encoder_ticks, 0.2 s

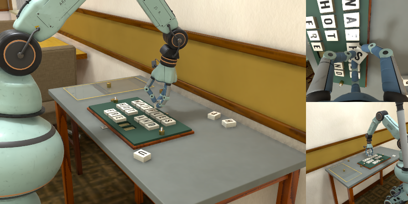R joints 17 33 100 16 50 18, 433 -94 62, -13 21 -97, 67 -70 -24, 26, tips 0 -11 139, 25 6 145, -25 6 145. Torso joints 240. Base. Camera -435 -941 498, 66 67 -34, 71 -71 0
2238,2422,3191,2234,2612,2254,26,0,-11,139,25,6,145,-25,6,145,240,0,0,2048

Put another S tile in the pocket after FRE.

2219,2397,3244,2157,2605,2044,11,0,3,131,-15,-9,118,15,-9,117,240,0,0,2048
